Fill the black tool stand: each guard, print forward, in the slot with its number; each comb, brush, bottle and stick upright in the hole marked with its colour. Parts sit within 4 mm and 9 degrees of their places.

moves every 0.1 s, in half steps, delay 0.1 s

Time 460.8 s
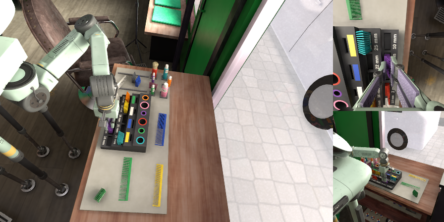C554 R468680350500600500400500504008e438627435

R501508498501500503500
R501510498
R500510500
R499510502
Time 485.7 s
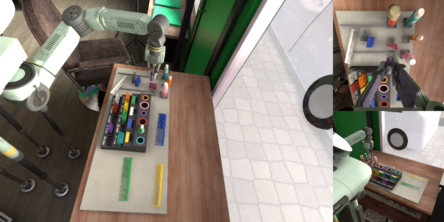C554 R509660408500600500600500496013e427621439

R485498396e522490483
R487500397e526492481
R484502393e528488478
R484504398e530486474
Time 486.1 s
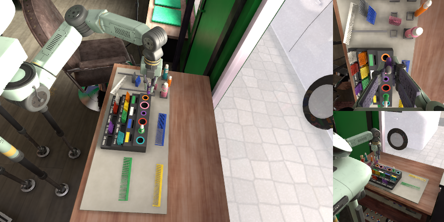C554 R506660389500600500600500496013e431619436

R485510403e532490475
R488516417e531494477
R492522445e520500487
R497526475e511508497
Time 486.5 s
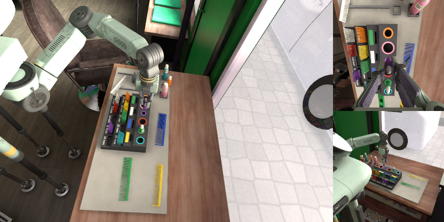C554 R503663369500600500600500496013e437617430

R500518493
hold
hold
hold
R499502502
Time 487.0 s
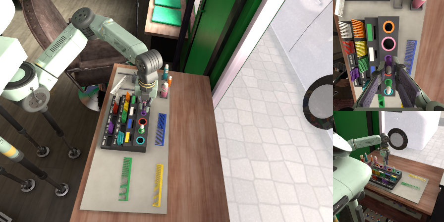C554 R503666368500600500600500496013e439618430

R499506502
R499508502
R500510500
R500510500
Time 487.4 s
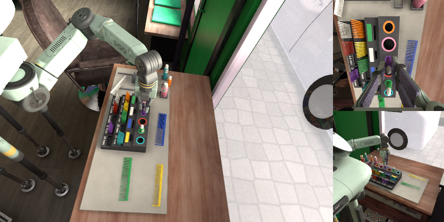C554 R503667368500600500600500496013e439618430

R500510500
R500510500
R499514502
R499512502
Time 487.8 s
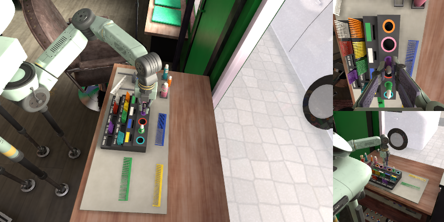C554 R503669368500600499600500496013e439619431

R500510500
R500510500
R500510500
R500510500
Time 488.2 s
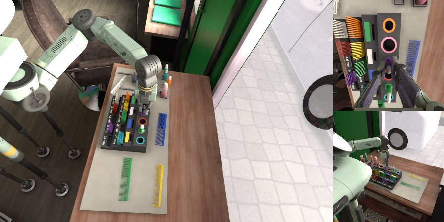C554 R503672368500600500600500496013e439620431

R500510500
R500510500
R500510500
R500508500
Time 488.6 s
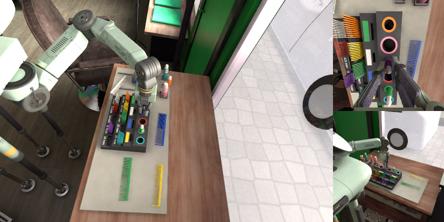C554 R503674368500600500600500496013e439621431

hold
hold
hold
R499500502500498500510
R499500502501498498509
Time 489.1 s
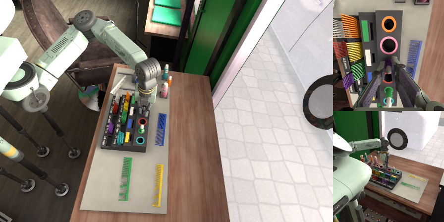C554 R503674368500600500600500496013e439621432

R500500500
hold
hold
hold
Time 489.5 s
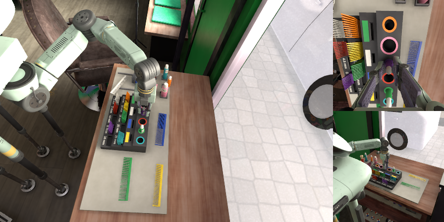C554 R503674368501600500600499497022e439621432

hold
hold
hold
hold
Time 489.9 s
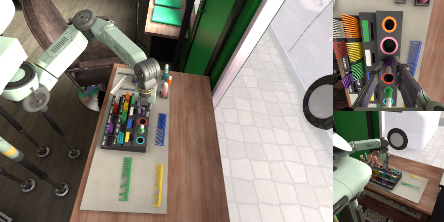C554 R503674368501600500600499497022e439621432

hold
hold
R500482500
R502460501499502502500
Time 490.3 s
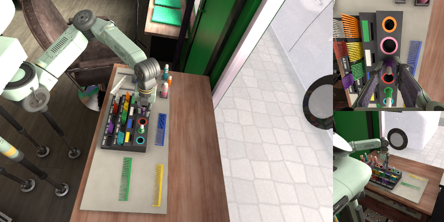C554 R503674368501600500600499497022e439621432

R502434508500508500500
R503424518500516500500
R507438542502538501500e492500505
R513462565502560501503e494524517
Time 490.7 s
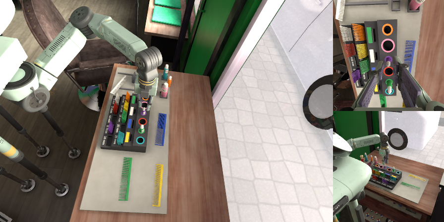C554 R503662370501600500600499491022e438617430

R517480579500572500500
R516488581500574500503
R517494579502574501500
R517498579502574501500e482508514
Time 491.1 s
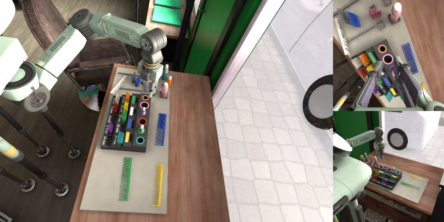C554 R506656385500600499584499446027e436622435

R516502576500574500500e480502513
R516504581501574498503e480504513
R517514579501572498500e484512514
R515522578501572498500e481504512
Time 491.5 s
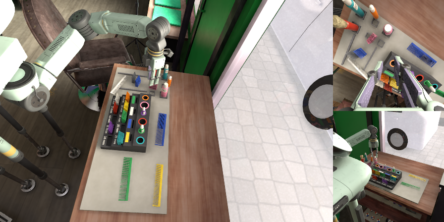C554 R510656402500600499543500410029e432625438

R515538578500574500500e484514514
R515556571500570500500e490528515
R513572555501552498500e486522515
R508576536501534498503e484518514
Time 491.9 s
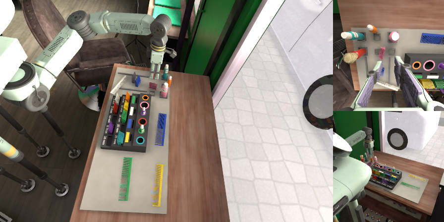C554 R513664418499600499492499400030e429629441

R503564518503520499500
R500546507
R500522500
hold
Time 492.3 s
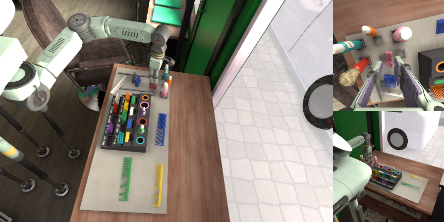C554 R514677423500600500475500403030e427633443

R500500500
hold
hold
hold
R501518498500502500500
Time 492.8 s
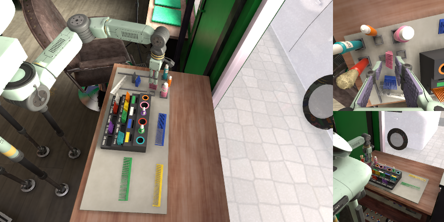C554 R514678423500600500476500403033e427633443

R502534497
R501542498
R500536500
R500520500
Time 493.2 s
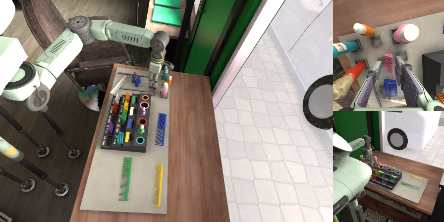C554 R514684423500600500475500403033e427636444

hold
R500500500
R500500500498500499481
hold
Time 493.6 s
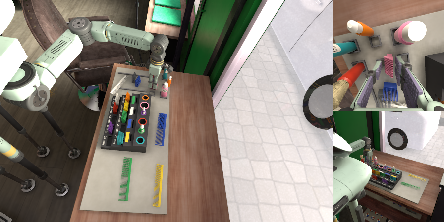C554 R514687423500600500475500403033e427637444

hold
hold
hold
hold
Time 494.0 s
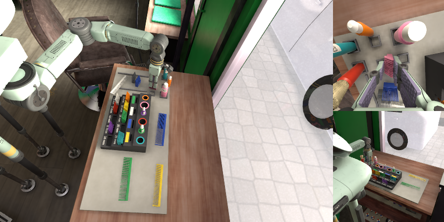C554 R514687423500600500475500403020e427637444

R500500500502500501493
R500500500502500501504
R500500500500500500500
hold
hold
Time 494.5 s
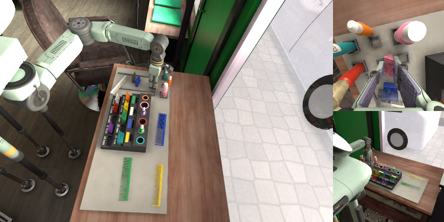C554 R514687423500600500475500403020e427637444

hold
hold
R500480500
R499456497500502500500
R496428491500506500500
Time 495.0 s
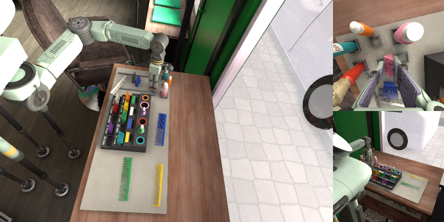C554 R514684423500600500475500403020e427637444

R492412483500510500500
R483406463500518500500
R474414444500528500500
R467428425502540501500
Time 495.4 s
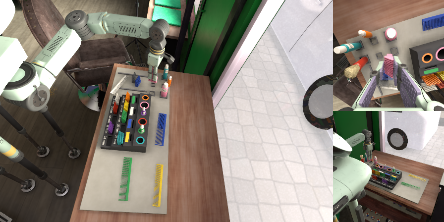C554 R511666417501600500465500406020e427628442

R463444413501546503500
R460464406499548502500
R457478400497552501500
R456488401499554502500
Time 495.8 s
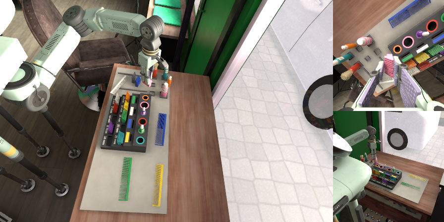C554 R503655398501600501436501424020e427622439

R455494399499554502500
R454500396499554502500
R455502399499554502500
R455502399499554502500
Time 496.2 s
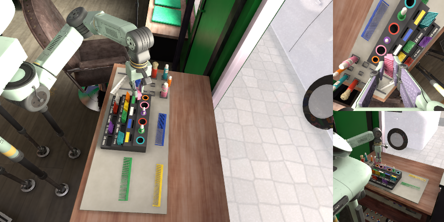C554 R494654377501600501411501455020e431622437

R456506397499554502500
R459526403499550502500
R464548418497542501500
R473574441497532501500
